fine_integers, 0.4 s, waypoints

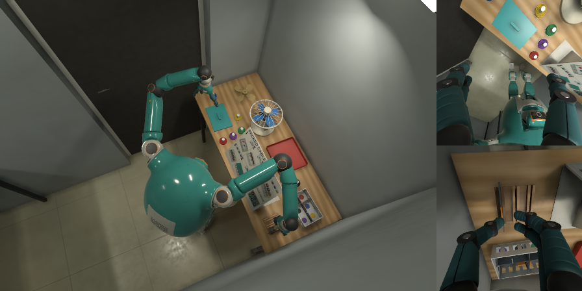R 140 -553 99, 6 6 -100, 56 82 8, 16, tips 0 -17 146, 12 16 146, -12 16 147. L 478 167 347, 0 -1 -100, 0 -100 1, 126, tips 0 75 145, 12 -74 147, -12 -74 147. Base. Camera -226 -357 1681, 34 21 -92, 55 -84 1
13952,-55255,9933,9181,29633,1112,1557,0,-1708,14560,1151,1551,14636,-1152,1566,14669,47809,16703,34671,31362,-5,-58,12610,0,7514,14544,1152,-7406,14654,-1151,-7406,14654,0,0,0

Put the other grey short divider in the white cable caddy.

10244,-54330,9933,9391,29596,1223,1555,0,-1682,14466,1151,1563,14631,-1151,1578,14665,47821,16700,34656,31402,19,-4,12610,0,7515,14544,1151,-7406,14654,-1151,-7406,14654,-43,4,-1
